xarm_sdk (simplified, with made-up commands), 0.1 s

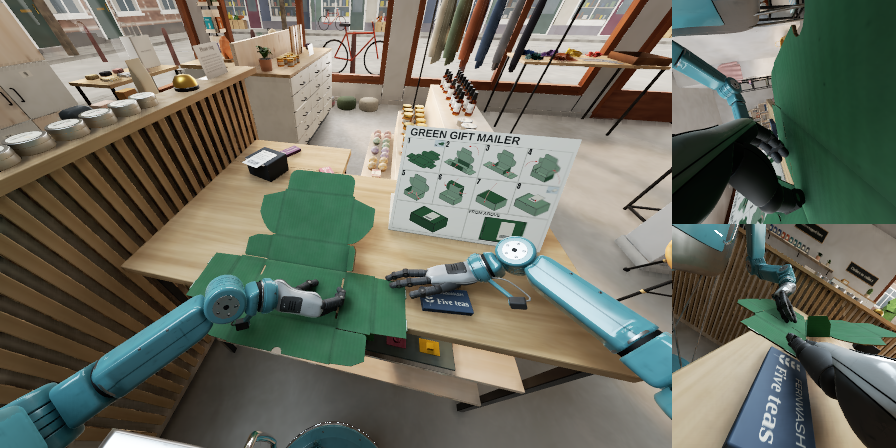R 458 -176 788, -19 23 -95, 12 97 21, 30, tips 55 104 75, 27 144 97, 5 154 98. L 428 74 834, 76 -33 -56, 35 93 -8, 49, tips 12 -16 124, 20 -79 125, 4 -80 125. Base. Head 8 45. Camera 163 11 1327, 70 10 -71, 14 -99 0
right.set_servo_cartesian([458.0, -176.2, 787.7, 167.7, -12.3, 175.4])
right.set_gripper_position(264)
right.move_thumb(55.2, 103.9, 74.5)
right.move_index(26.7, 143.8, 96.7)
right.move_middle(5.2, 153.8, 98.1)
left.set_servo_cartesian([427.8, 74.2, 834.4, -171.6, 55.3, 166.5])
left.set_gripper_position(431)
left.move_thumb(12.4, -15.7, 124.0)
left.move_index(19.5, -78.9, 124.5)
left.move_middle(4.0, -79.9, 125.0)
base.move(0.0, 0.0, 0.0)
head.move(8.0, 44.9)

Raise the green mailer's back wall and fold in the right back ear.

right.set_servo_cartesian([456.7, -174.4, 805.7, 167.8, -12.3, 175.8])
right.set_gripper_position(254)
right.move_thumb(55.3, 103.9, 74.5)
right.move_index(26.7, 143.5, 96.5)
right.move_middle(7.7, 151.9, 100.5)
left.set_servo_cartesian([427.9, 78.6, 847.9, -172.7, 52.8, 166.1])
left.set_gripper_position(453)
left.move_thumb(15.3, -13.9, 124.8)
left.move_index(21.3, -81.2, 125.0)
left.move_middle(4.1, -79.3, 125.1)
base.move(0.0, -0.1, 0.0)
